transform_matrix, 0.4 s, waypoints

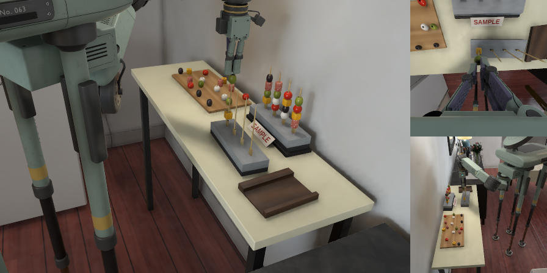R 560 -165 228, 0 0 -100, -52 -86 0, 7. Base. Camera -249 -710 598, 67 52 -53, 63 -78 4
matrix: 0.857 -0.516 0.001 0.560 -0.516 -0.857 0.003 -0.165 -0.001 -0.003 -1.000 0.228; gripper: 0.007
base: 0.000 0.000 0.000

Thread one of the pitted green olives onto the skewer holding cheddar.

matrix: 0.857 -0.516 -0.001 0.556 -0.516 -0.857 0.004 -0.163 -0.003 -0.003 -1.000 0.193; gripper: 0.008
